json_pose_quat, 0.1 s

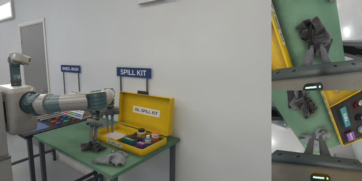R 470 -435 181, 0 0 -100, 82 -57 0, 18. L 479 -217 45, -37 -19 -91, -93 7 36, 25. Base. Camera -503 -1559 697, 73 66 -16, 67 -74 -1
{"right": {"position": [0.470, -0.435, 0.181], "rotation": [0.002, -0.887, -0.462, 0.000], "gripper": 0.018}, "left": {"position": [0.479, -0.217, 0.045], "rotation": [0.205, 0.678, -0.703, -0.062], "gripper": 0.025}, "base": [0.000, 0.000, 0.000]}

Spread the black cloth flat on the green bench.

{"left": {"position": [0.482, -0.217, 0.044], "gripper": 0.020}}
